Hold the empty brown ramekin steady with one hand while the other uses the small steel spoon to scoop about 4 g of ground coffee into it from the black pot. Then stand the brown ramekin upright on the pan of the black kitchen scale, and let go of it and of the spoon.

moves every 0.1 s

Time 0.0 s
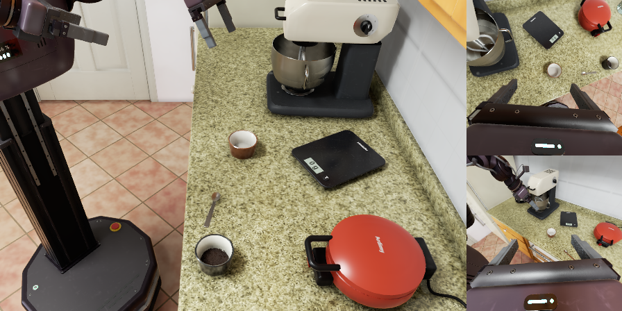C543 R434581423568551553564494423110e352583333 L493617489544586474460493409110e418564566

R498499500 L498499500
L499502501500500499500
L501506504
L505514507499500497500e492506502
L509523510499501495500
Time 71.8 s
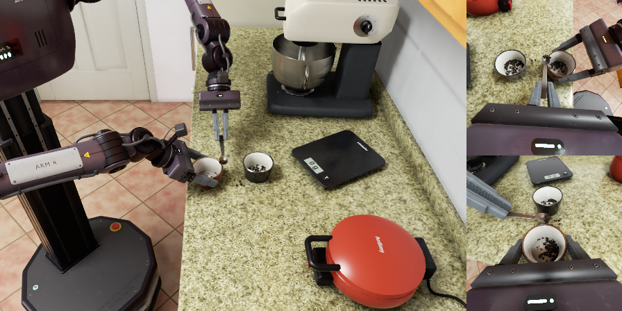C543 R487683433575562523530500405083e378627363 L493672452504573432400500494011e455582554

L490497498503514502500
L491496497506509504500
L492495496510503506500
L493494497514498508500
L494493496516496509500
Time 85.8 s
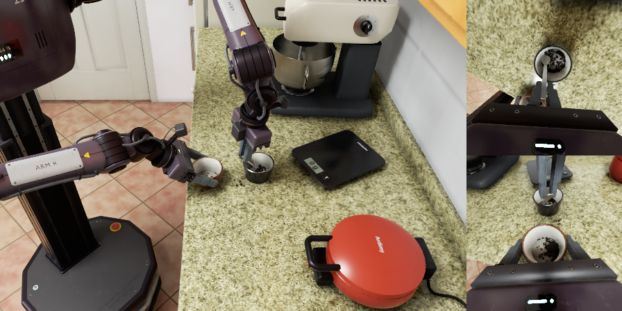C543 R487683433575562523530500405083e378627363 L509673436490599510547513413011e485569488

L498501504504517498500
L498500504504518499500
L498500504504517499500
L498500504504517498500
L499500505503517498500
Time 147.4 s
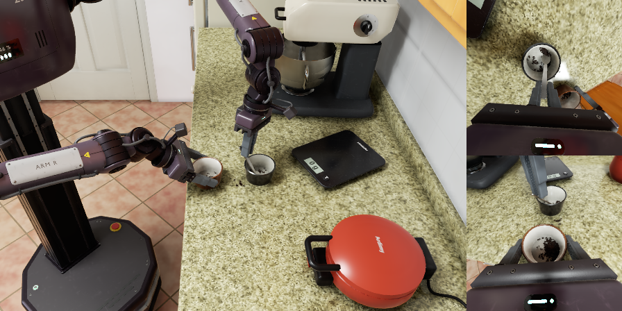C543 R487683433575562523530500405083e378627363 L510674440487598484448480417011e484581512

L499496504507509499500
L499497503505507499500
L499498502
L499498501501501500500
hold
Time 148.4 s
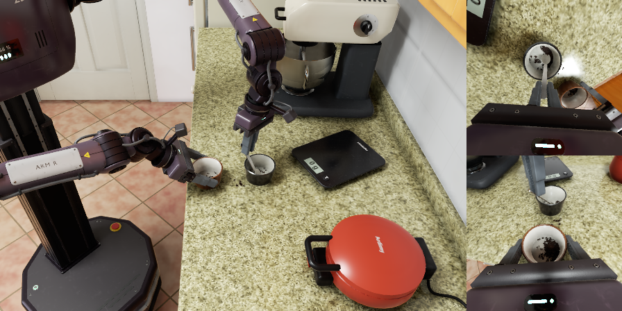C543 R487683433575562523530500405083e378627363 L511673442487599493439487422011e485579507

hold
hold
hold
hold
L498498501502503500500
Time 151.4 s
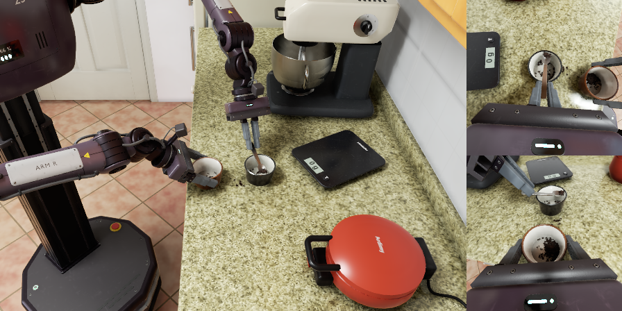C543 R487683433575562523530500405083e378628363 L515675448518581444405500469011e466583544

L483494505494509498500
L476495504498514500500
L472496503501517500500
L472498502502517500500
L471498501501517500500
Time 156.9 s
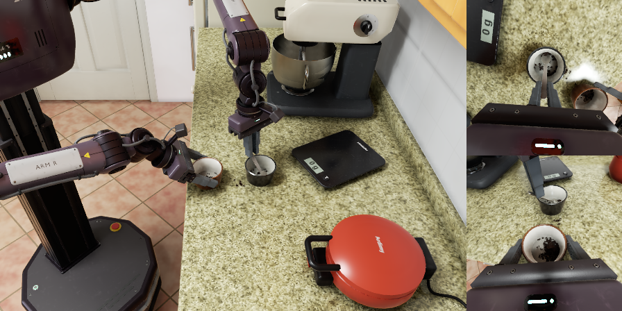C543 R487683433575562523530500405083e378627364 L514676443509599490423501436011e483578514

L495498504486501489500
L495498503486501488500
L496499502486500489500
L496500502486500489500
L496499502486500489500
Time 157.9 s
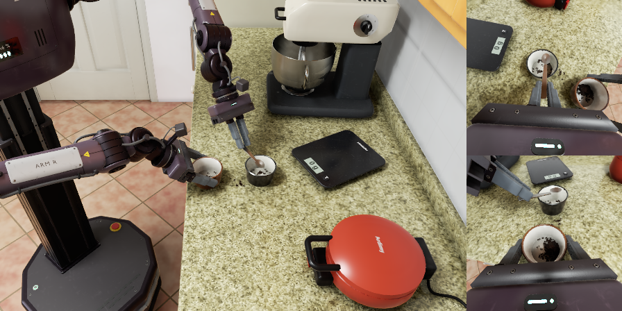C543 R487683433575562523530500405083e378627364 L509673447536578449418500443011e463582547

L485499505500517500500
L485499505501518500500
L484498505501518500500e495503505
L485498504501518500500
L485498502501519500500
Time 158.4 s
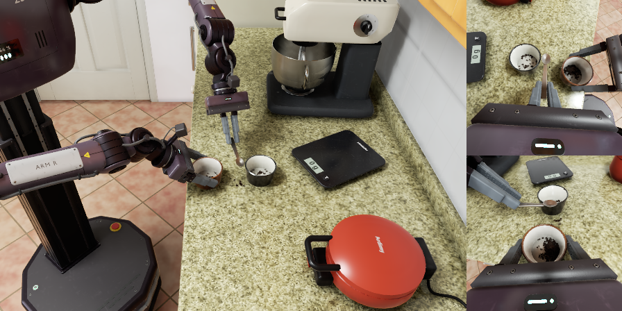C543 R487683433575562524530500405083e378628363 L500673450515579440403501477011e459583551

L486498501501519501500
L486498500501518501500
L486498499501518500500
L486498499502516500500
L487497499504512503500
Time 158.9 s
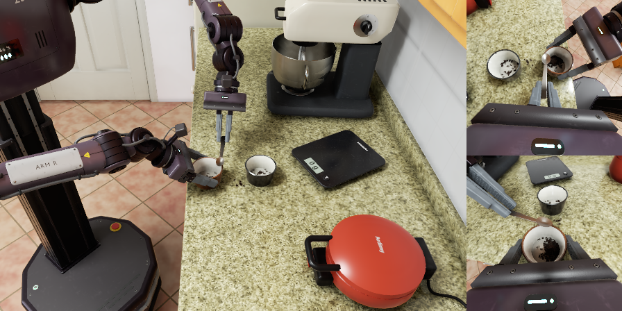C543 R487683433575562523530500405083e378628363 L493672451493580440401500511011e461583549

L489496498508507505500
L492495498512501506500
L493494497515497507500e521494478
Re501496501 L494493497516495507500e523491473
L494494496516495507500
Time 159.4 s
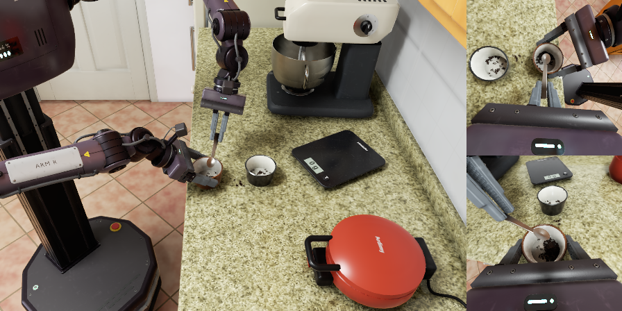C543 R487683433575562523530500405083e378626364 L489670449482590460402485511011e470580540

L495495496516495508500
L495494495516496508500
L495495495516496507500
L496496495515496507500
L496496496511497505500
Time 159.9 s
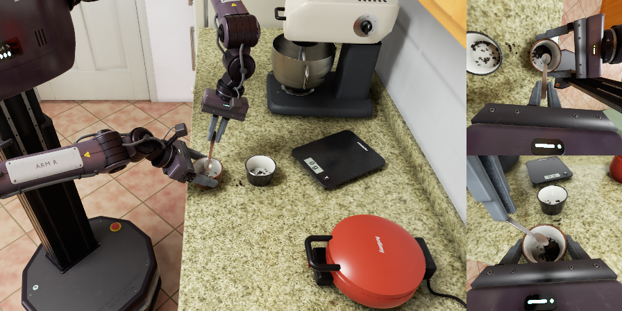C543 R487683433575562523530500405083e378627364 L488668447470595486405470496011e481577521

L497497497507498503500
L498498499
hold
hold
hold
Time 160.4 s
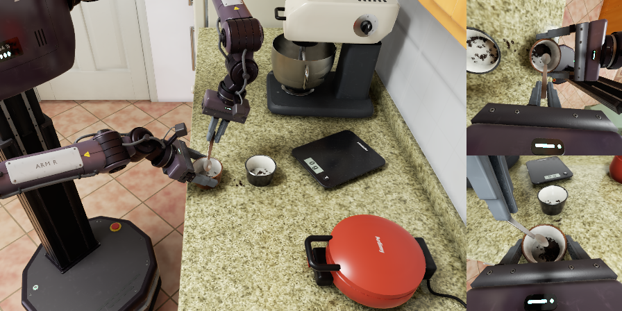C543 R487683433575562523530500405083e378627364 L487667446468594491406467492011e482577517

L500494500501499497500
L503489500501498494500e499491502
L511486501501498491500e499492502
Re501502501 L519487501502497488500e500494499
L527493500502497488500
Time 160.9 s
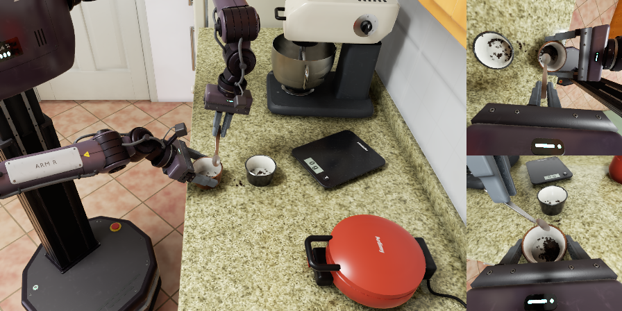C543 R487683433575562523530500405083e378627363 L493662446481598492403480488011e481574518

L533498499502497488500
L535499498502497488500
L534500498502497489500
L530500499502496490500
L524500501501494491500
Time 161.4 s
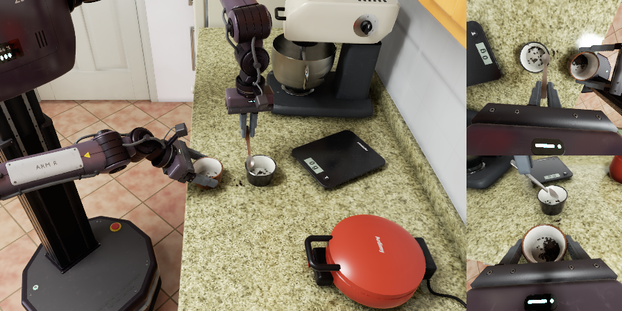C543 R487683433575562523530500405083e378627363 L510662445500600495402499483011e483573514

L512500502500490495500
L500501503500486500500
L494500503499484502500
L492500502499483503500
L493503501501485503500
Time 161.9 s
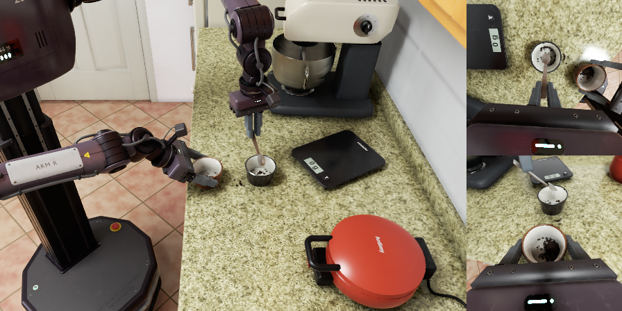C543 R487683433575562523530500405083e378627363 L514663447504600496410502457011e483574515

L494507500503489504500e504499485
L497513497505493505500e506497475
L500516495507497504500e507498466
L501516496507500504500e506502467
L501513496505500503500e504505473
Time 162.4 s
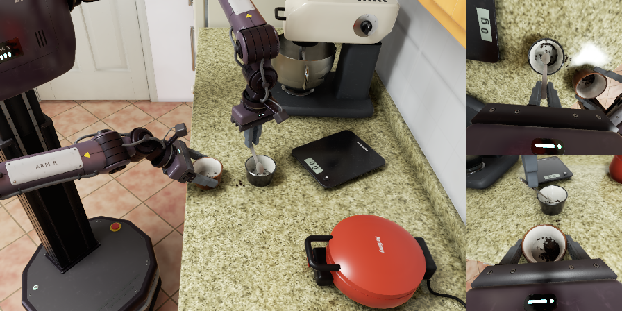C543 R487683433575562523530500405083e378627363 L513670445496600507415500447011e485573502

L500510497499500499500e501504492
L500507498494500496500
L501505497492500495500
L502504496492500495500
L501502495494500496500e499507510
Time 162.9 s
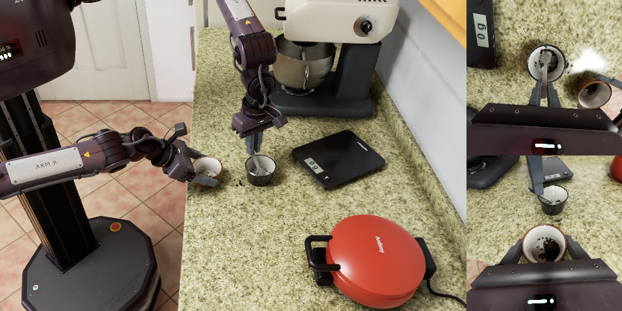C543 R487683433575562523530500405083e378627363 L515675443501600498416500446011e485575506

Re501500501 L500501496496500497500e499507508
L498501500493500495500e496504517
L497500504489500493500
L496499505486500491500
L496499505485500491500
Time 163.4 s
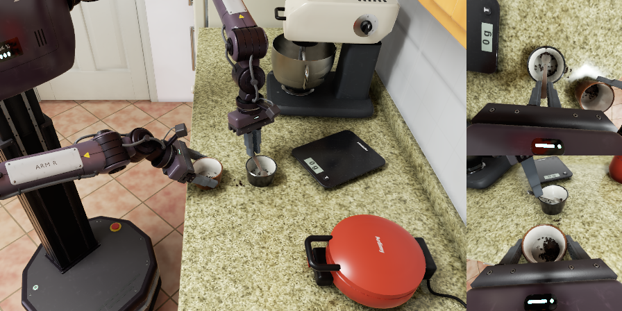C543 R487683433575562523530500405083e378627364 L515676443513597481416501446011e481578521

L496499504485500491500
L497499502485501490500
L496499501484501490500
L496498502485500490500
L495495505488501492500
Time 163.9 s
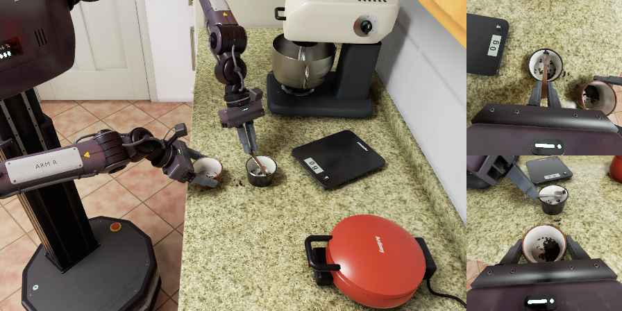C543 R487683433575562523530500405083e378627364 L513676445529584455415500447011e470582540

L492492506491504494500
L488493506494509497500
L484496506498514499500
L482498505500517500500
L482498505501518500500
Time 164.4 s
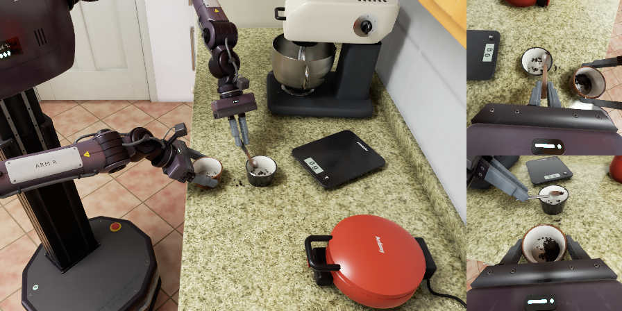C543 R487683433575562523530500405083e378627364 L508673448525578443408501461011e462582549

L482498504501518500500e497503503
L482498503501518501500e499503501
L482498502501518501500
L483498501501518500500
L482498500501518500500
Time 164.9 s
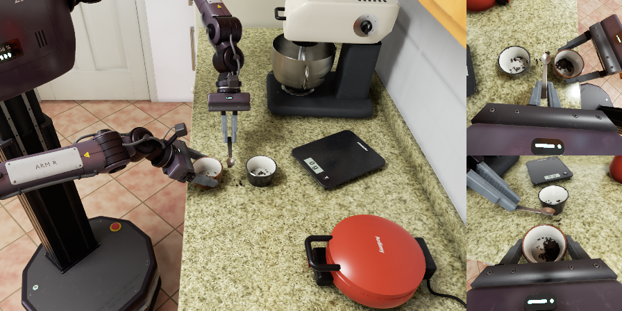C543 R487683433575562523530500405083e378627363 L499673450503579439400500495011e460582550

L483498500502517500500
L485497499504513502500
L487496499508508504500
L490495498512502506500
L493494497515497507500
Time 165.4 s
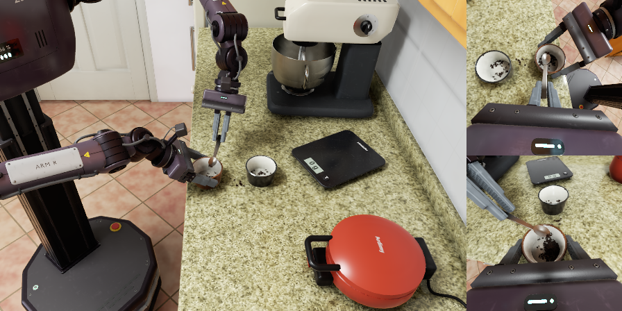C543 R487683433575562523530500405083e378627363 L491671450485585450402493518011e466582545

Re501500501 L494493497516495507500e522493474
L494494497516495507500
L495494496516495507500
L494495495516496508500
L495495495516496508500
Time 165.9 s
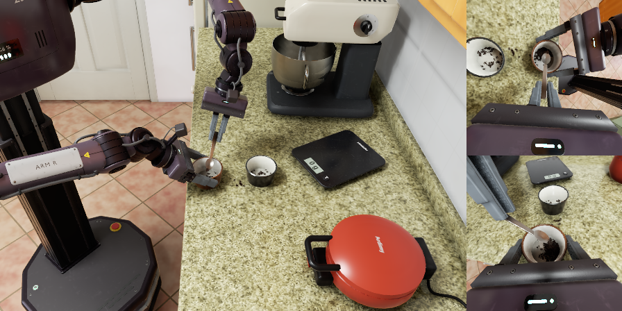C543 R487683433575562523530500405083e378627363 L489669448476593473403477506011e477578529

L496495495515496507500e518489462
L496496495512497505500e514492469
L497497497508498503500e508497477
L497498499
L498498500501499500500
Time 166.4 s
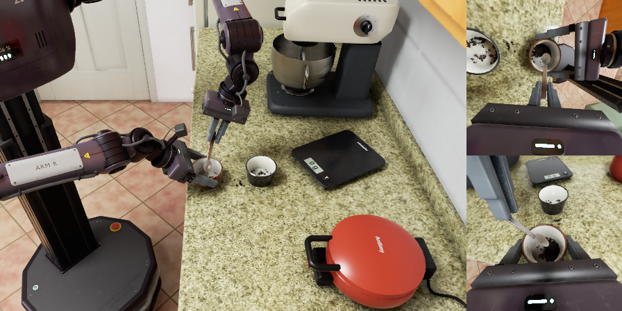C543 R487683433575562523530500405083e378628363 L487667446468594493406467494011e482575516

hold
hold
hold
L499496500
L499492500
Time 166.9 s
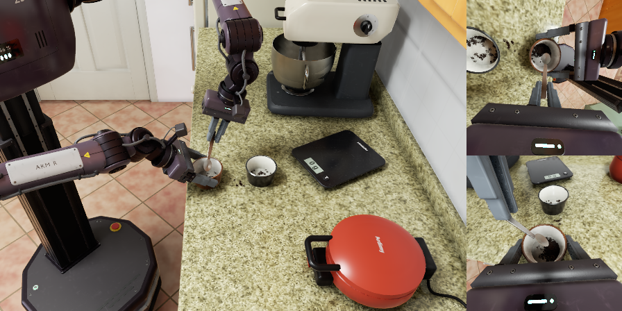C543 R487683433575562523530500405083e378628363 L487667446468594493406467493011e482575516

L499487502498500499500
L500484504496499499500
L501486508493497497500
L503491511491495496500
L505500514489494495500
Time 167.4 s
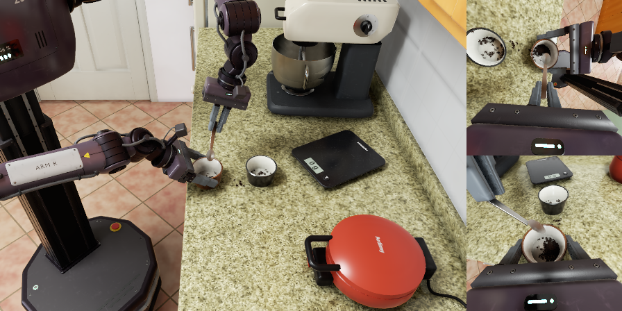C543 R487683433575562523530500405083e378628363 L489660449472594482405471492011e478575527

L506507515487493494500
L506512515487493493500
L507513515487493492500
L507515516487493491500
L507516517488493491500
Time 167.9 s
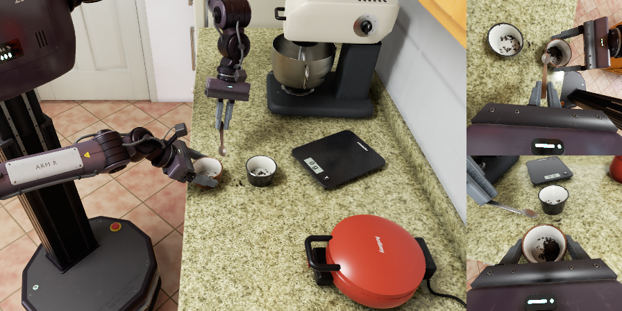C543 R487683433575562523530500405083e378628363 L494667458489589456403481485011e462582548

L507517517488493491500
L507518516488493490500
L508521517489493490500
L507523516490493490500
L506524514491494491500
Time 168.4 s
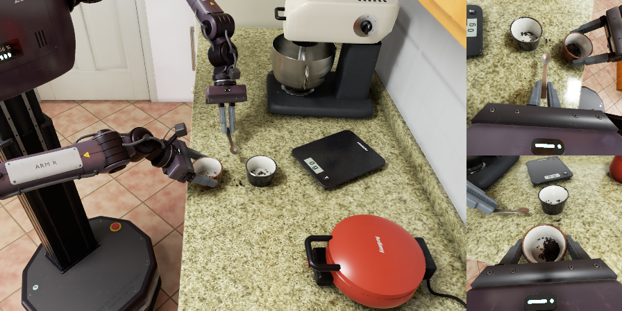C543 R487683433575562523530500405083e378628363 L498679467511578438403494475011e448583558

L505523512493495493500e505495498
L503519508495497495500e513494493
L500514503497498497500e514497492
L500508501499499498500e510499495
R498499500500500500521 L499503500500500499513e506500496
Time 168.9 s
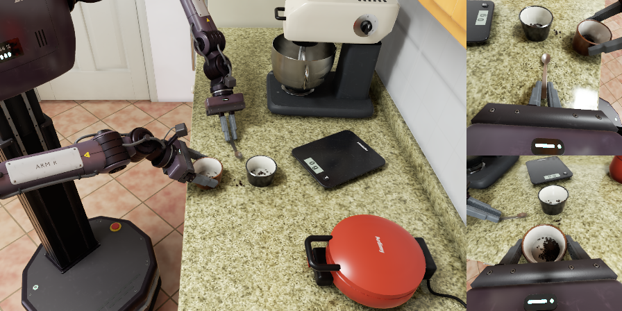C543 R487683433575562523530500405083e378627363 L500688471520571433405499470011e452581556

Le505500498
hold
hold
hold
hold
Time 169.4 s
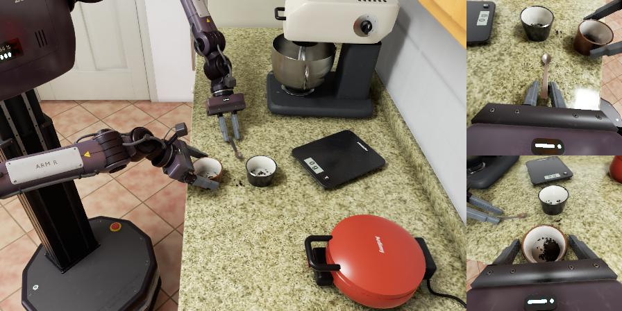C543 R487683433575562523530500405101e378627363 L501688471521571433405500470024e453581556

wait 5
R498500499
hold
R498499500
hold
hold
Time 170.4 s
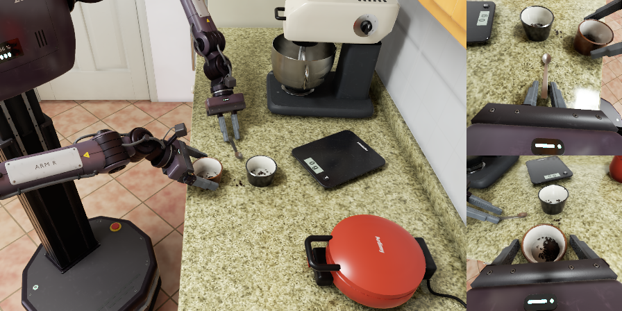C543 R487683433575562523530500405104e378627363 L501688471521571433405500470024e452581556

R497496499 L497496498
R494493498 L496492497500499500540
R489488495 L496484493500497499540
R484484493500501500500 L494479487499494500540
R477482487500503501500 L491477480498490500540
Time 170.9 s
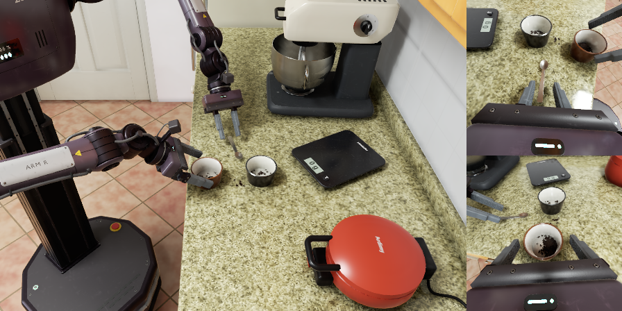C543 R482679431575562523529500404104e375626359 L499683468524571434406500465044e449580558

R472482481500503501500 L488478473498487499540
R468484475499504502500 L486481468497486498540
R465486472499506503500 L485485465497484498537
R464486471500506503500 L485489465497483498500
R463487471500506503500 L485491466497483497500
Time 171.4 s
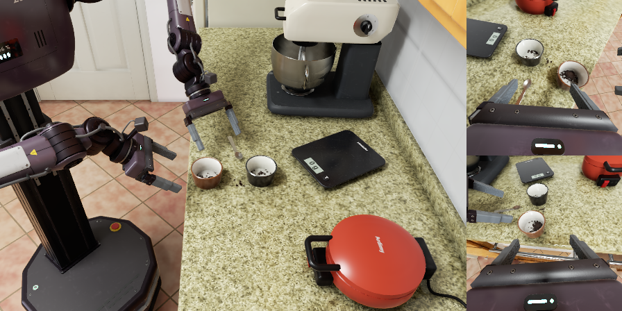C543 R465670418574565516520500402104e359622348 L492674450544567440420500441110e455582554

R463487470499506502500 L485494467498483497500
R463487470499506502500 L486496468498484498500e540523458
R462488470500506503500 L487501472498486498500e533527457
R463488472500506503500 L489504478499488498500e526527458
R468489475499505503500 L492505486499492498500
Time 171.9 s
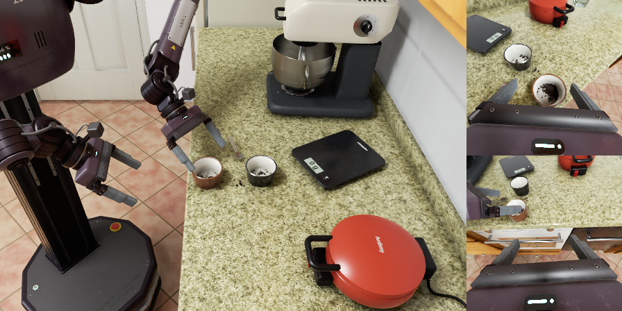C543 R444663401572569507509500400104e339614340 L485673434562563453440500420110e473594533

R473491479499504502500 L494505493499496499500
R481493486500503502500
R488496493 L499500500
R495498497500501500500
hold
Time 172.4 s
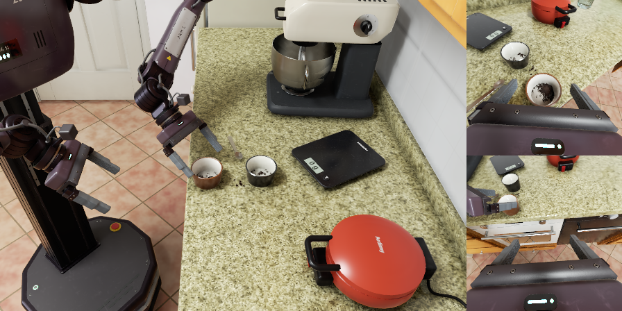C543 R435660394571571503504500400104e329608338 L484675432564562455443500418110e476597527

R499500500
hold
L498500500500499499488
L499503500
L500508499
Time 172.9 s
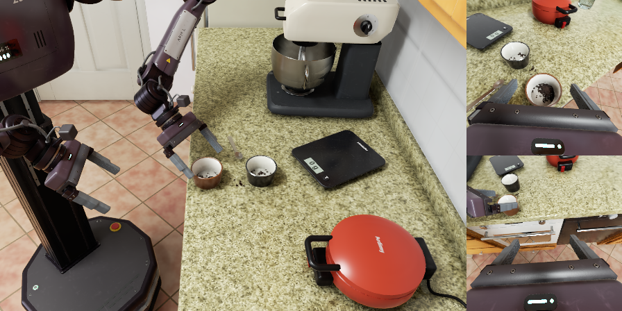C543 R435660394571570503504500400104e329608338 L484676432565561455443500418110e476598526

L502514498
L503518497
L503516497
L501510498
L499504499
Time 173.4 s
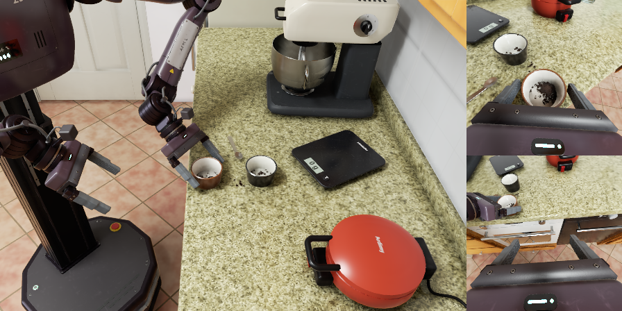C543 R436660394571571503504500400104e329608338 L486683430565561455443500418098e477602522

hold
hold
L499499501500500500472
hold
hold
hold
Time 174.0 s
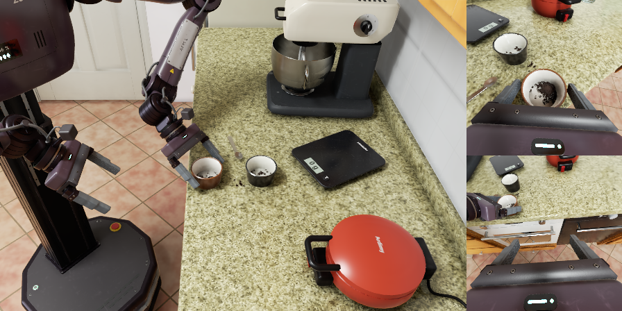C543 R436660394571570503504500400104e329608338 L486684430565561455443500418098e477602522

hold
hold
hold
L499497501
L501494503
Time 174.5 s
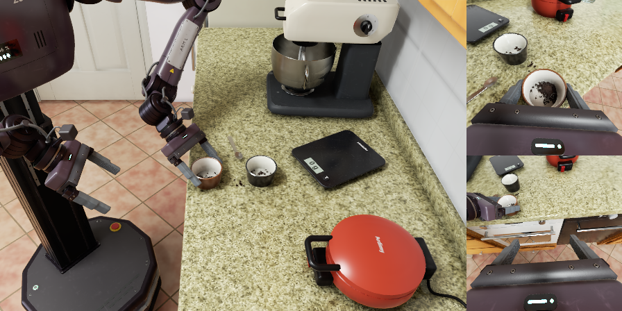C543 R436660394571570503504500400104e329608338 L486683430565562455443500418082e477601522

L505488508500499500500
L509484514500497500500
L515484522500496500500
L521485527500495500500
L526488530500494500500
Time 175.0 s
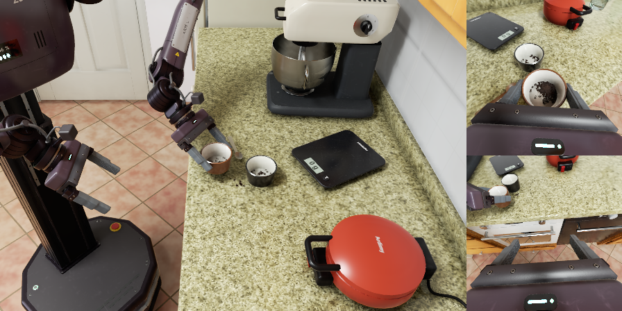C543 R436660394571570503504500400104e329608338 L493677438567562459447500415082e472594534

L530491531500494500500
L532494531500494499500
L533495530500493499500
L534495526500493500500
L536495524500494500500
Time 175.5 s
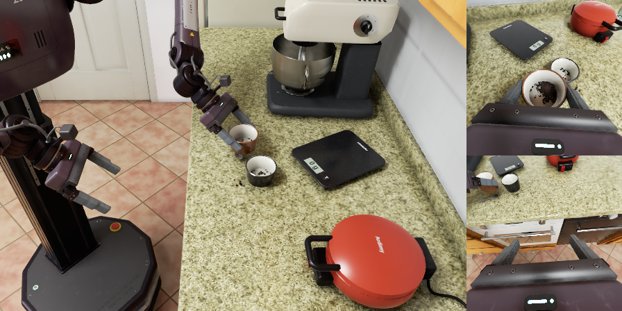C543 R436660394571571503504500400104e329608338 L511673454572561467458500409082e464586546

L538496522500494500500
L539496519500494500500
L540496515500495500500
L541497511500495500500
L541497507500495499500
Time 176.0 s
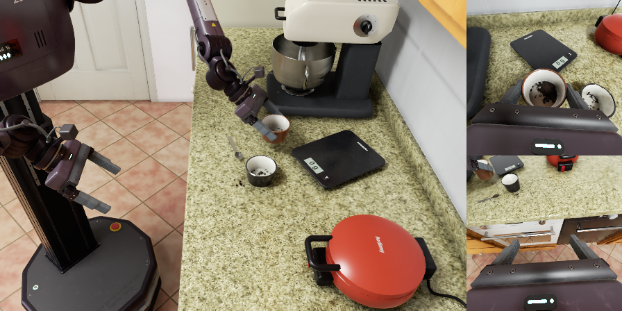C543 R436660394571571503504500400104e329608338 L536672465575562475469500405082e464585546

L542497503500496499500
L541497499500496500500e518502480
L541498496500497500500e519503476
L541497492500497499500
L539500490
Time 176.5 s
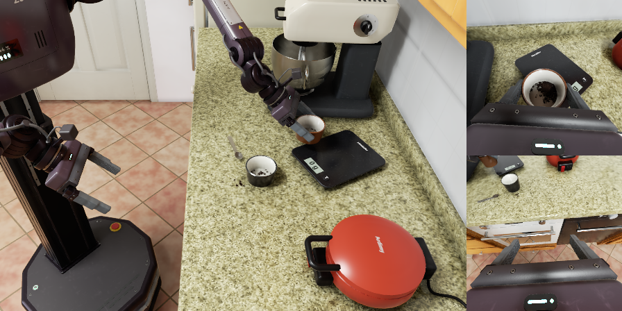C543 R436660394571571503504500400104e329608338 L560672464576561481476500403082e473587535

L538502487500498500500
L536504485
L530507485
L524510487
L516511490500499499500
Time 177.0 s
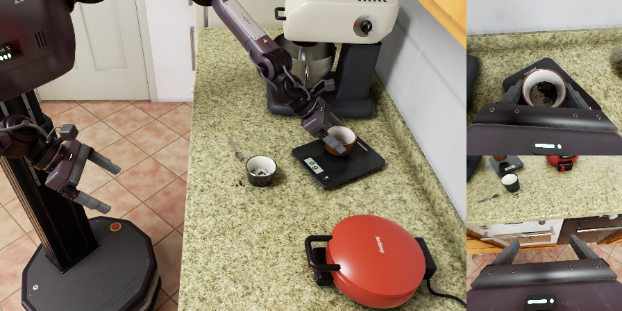C543 R436660394571571503504500400104e329608338 L580676456577562482477500403082e481593518

L508509494
L502505498
L499502500500500500522
hold
L498499500
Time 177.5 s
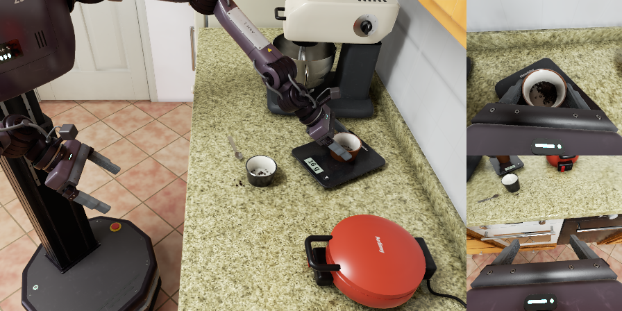C543 R436660394571571503504500400104e329608338 L582679455577561483478500402082e482595513

hold
hold
hold
hold
hold
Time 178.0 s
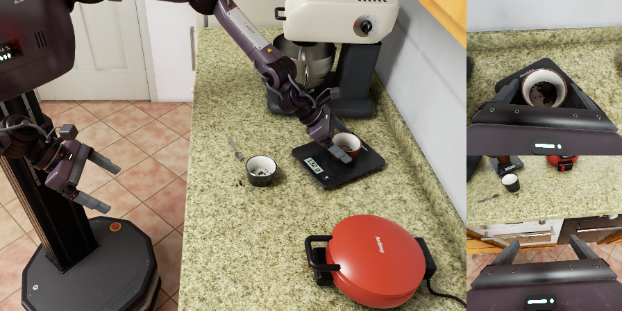C543 R436660394571571503504500400104e329608338 L582679455577561483478500402104e482595513

hold
hold
L498498500
hold
hold
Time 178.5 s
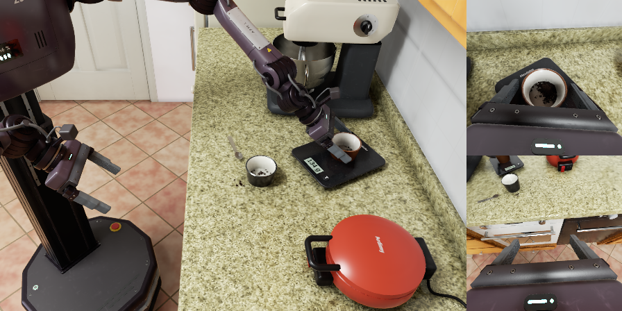C543 R436660394571571503504500400104e329608338 L582679455577561483478500402104e482595513

L499498500
hold
L498497500
L497495500
L497491500
L494485500500501500500
L490480500500502500506
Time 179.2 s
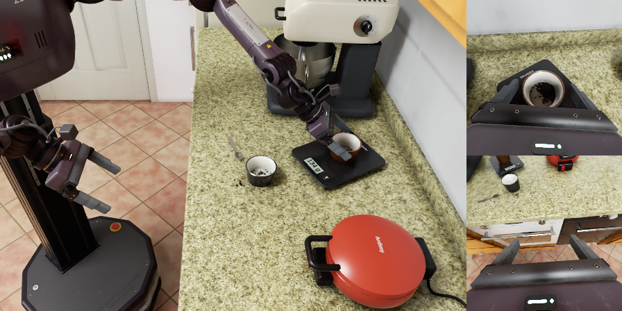C543 R436660394571571503504500400104e329608338 L581676455577562482478500403104e481593516

L482481496500504500500
L473485492500507500500
L464492488500510500500
L456499486501513500500
L451503484500515500500
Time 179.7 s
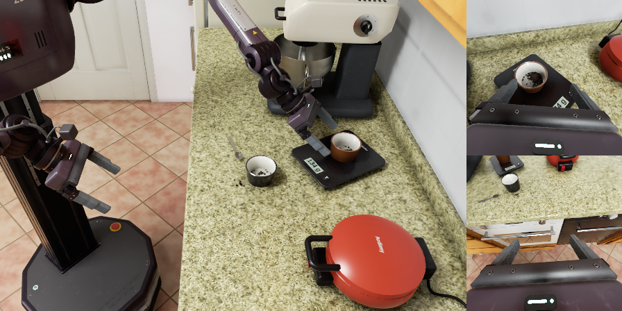C543 R436660394571571503504500400104e329608338 L565670450573562471463500407110e477589528

L450504483500515500500e492496515
L450505483500515500500e493496512
L450504482500516500500e493498511
L449505483500516500500e493499511
L450504484499515500500e495500507
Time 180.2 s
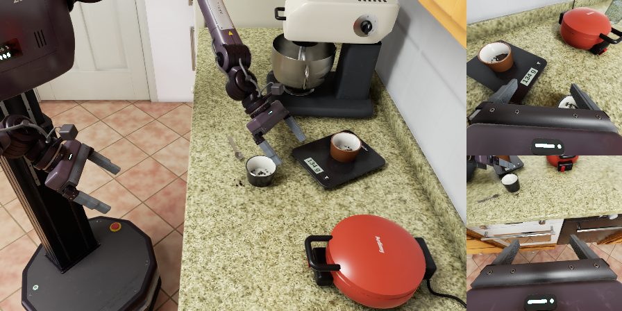C543 R436660394571571503504500400104e329608338 L540672442563562453440500420110e472587536

L455503486499513500500
L463502488500511500500
L474502492500508500500
L483501494500505500500
hold
